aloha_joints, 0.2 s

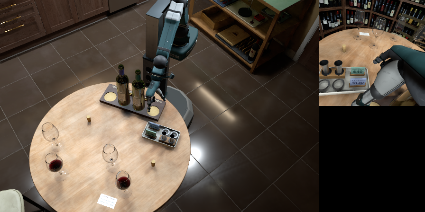R joints 81 20 104 11 41, 190 -606 170, 42 -17 -89, -38 -93 0, 70, tips 15 -11 123, 15 104 124, 6 44 74. Torso joints 677. Base. Camera 568 -1449 1451, -23 53 -81, 89 45 4
[1.412, 0.351, 1.812, 0.199, 0.708, 0.73, 0.015, -0.011, 0.123, 0.015, 0.104, 0.124, 0.006, 0.044, 0.074, 0.677, 0.000, 0.000, 0.000]

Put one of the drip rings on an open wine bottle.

[1.386, 0.420, 1.776, 0.167, 0.707, 0.52, 0.015, 0.003, 0.124, 0.015, 0.089, 0.125, 0.006, 0.043, 0.075, 0.677, 0.000, 0.000, 0.000]
